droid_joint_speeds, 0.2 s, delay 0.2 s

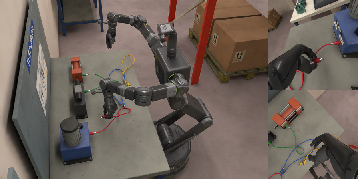R joints 137 76 -102 104 -71 105 -65, 392 -353 1113, 3 69 -73, 19 -72 -67, 32, tips 15 23 124, 24 70 126, 6 70 126, -10 41 66, -21 39 59. L joints 116 28 -116 92 -86 99 -6, 517 210 945, 26 -9 -96, 35 -92 18, 11, tips 14 -32 124, 24 -58 125, 7 -58 125, -11 -43 56, -22 -42 50. Torso joints 247. Base. Camera 619 1408 2264, -17 -72 -67, -97 22 1

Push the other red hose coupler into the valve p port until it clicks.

[0.00, 0.00, 0.00, 0.01, 0.00, 0.00, 0.01, 0.67, 0.000, 0.000, 0.000, 0.000, 0.000, 0.000, 0.000, 0.000, 0.000, 0.000, 0.000, 0.000, 0.000, 0.000, 0.000, -0.01, -0.32, 0.07, 0.10, -0.01, -0.31, -0.06, 1.00, 0.000, 0.000, 0.000, 0.000, 0.000, 0.000, 0.000, 0.000, 0.000, 0.000, 0.000, 0.000, 0.000, 0.000, 0.000, 0.002, 0.000, 0.000, 0.00]
